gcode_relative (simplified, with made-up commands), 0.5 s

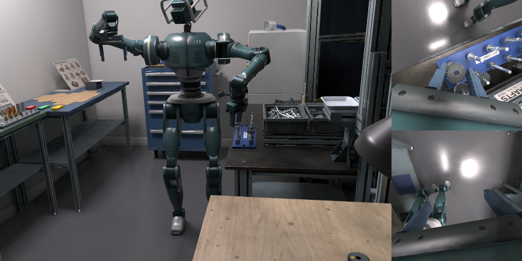R 309 -368 1227, 0 0 -100, 0 -100 0, 110. L 506 257 922, -28 -7 -96, -75 64 18, 42. Base. Camera 2158 184 1410, -95 -7 -30, -6 100 -4

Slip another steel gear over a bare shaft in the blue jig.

T2 G91 G1 X1.3 Y2.2 Z-6.7 A-0.2 B-0.9 C-0.1 S31.6
